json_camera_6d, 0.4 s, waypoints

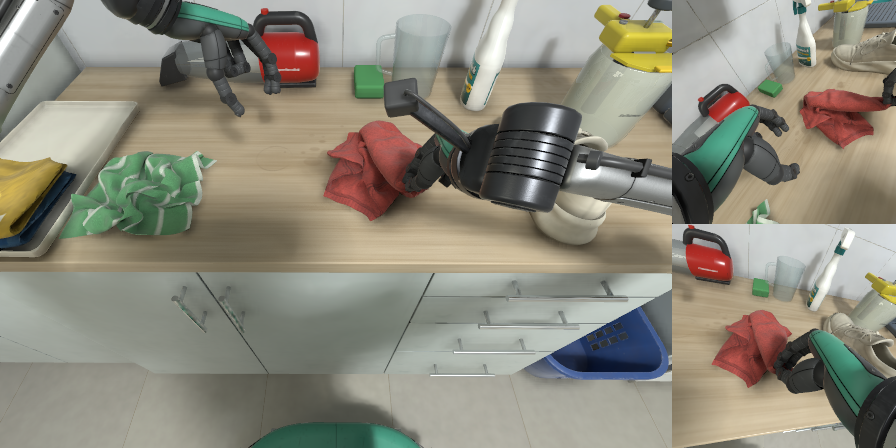R 108 -55 452, -31 40 86, 41 -76 50, 0, tips 16 46 122, 24 54 124, 6 54 124, -10 43 56, -22 42 51. L -121 -190 476, 29 72 63, -57 66 -50, 54, tips 15 -12 124, 24 -82 125, 7 -81 125, -10 -40 66, -22 -39 59. Base. Head 0 46. Camera 1293, 0 -60 -80
{"right": {"position": [0.108, -0.055, 0.452], "rotation": [-0.859, -0.506, -0.072, 0.407, -0.762, 0.503], "gripper": 0.000, "thumb": [0.016, 0.046, 0.122], "index": [0.024, 0.054, 0.124], "middle": [0.006, 0.054, 0.124], "ring": [-0.010, 0.043, 0.056], "little": [-0.022, 0.042, 0.051]}, "left": {"position": [-0.121, -0.190, 0.476], "rotation": [0.772, 0.209, -0.600, -0.565, 0.657, -0.499], "gripper": 0.054, "thumb": [0.015, -0.012, 0.124], "index": [0.024, -0.082, 0.125], "middle": [0.007, -0.081, 0.125], "ring": [-0.010, -0.040, 0.066], "little": [-0.022, -0.039, 0.059]}, "base": [0.000, 0.000, 0.000], "head": [0.001, 0.801]}

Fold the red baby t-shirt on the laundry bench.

{"right": {"position": [0.110, -0.041, 0.450], "rotation": [-0.850, -0.522, -0.070, 0.416, -0.746, 0.520], "gripper": 0.001, "thumb": [0.017, 0.059, 0.116], "index": [0.022, 0.047, 0.121], "middle": [0.005, 0.046, 0.120], "ring": [-0.010, 0.043, 0.056], "little": [-0.021, 0.041, 0.052]}, "left": {"position": [-0.118, -0.193, 0.476], "rotation": [0.766, 0.224, -0.602, -0.580, 0.646, -0.497], "gripper": 0.054, "thumb": [0.015, -0.012, 0.124], "index": [0.024, -0.082, 0.125], "middle": [0.007, -0.082, 0.125], "ring": [-0.010, -0.040, 0.066], "little": [-0.021, -0.039, 0.059]}, "base": [0.000, 0.000, 0.000], "head": [0.002, 0.801]}
